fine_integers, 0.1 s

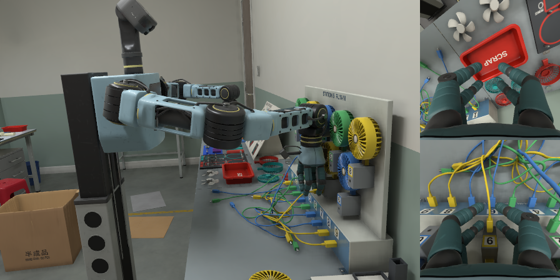R 575 -162 921, -2 0 -100, -1 100 0, 17, tips 19 -17 131, 19 16 131, -19 19 131, -19 -19 131. L 377 320 963, 0 0 -100, 48 88 0, 26, tips 18 21 131, 19 -21 131, -19 -21 131, -19 21 131. Base. Camera 304 -1063 1288, -2 98 -22, 100 0 -7
57535,-16164,92126,223,-31255,32,1729,1868,-1709,13105,1857,1639,13062,-1857,1855,13128,-1857,-1874,13102,37731,32026,96348,7817,30416,45,2562,1845,2096,13139,1857,-2086,13107,-1857,-2072,13117,-1857,2090,13104,0,0,0

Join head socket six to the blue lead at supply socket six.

57433,-16199,92283,217,-31260,32,1959,1868,-1756,13099,1857,1759,13071,-1857,1899,13103,-1857,-1857,13103,37691,32013,96366,7816,30412,54,2558,1845,2077,13134,1857,-2140,13139,-1857,-2062,13122,-1857,2085,13098,2,0,-1
